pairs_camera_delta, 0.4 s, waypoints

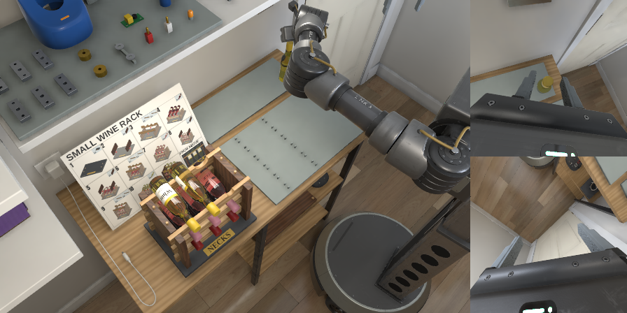R 592 -526 1439, 0 54 84, -99 13 -8, 110. L 199 -429 1444, -13 -16 98, 98 -16 11, 48. Base. Camera 1216, 0 -54 -84

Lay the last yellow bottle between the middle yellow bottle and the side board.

R: position x=+0 y=+1 z=-1 rotation rx=+0.0 ry=+0.0 rz=-0.3 | L: position x=+0 y=+0 z=+2 rotation rx=+0.2 ry=-0.1 rz=+0.0 | base forward=+1 left=+0 turn_left=+0.0
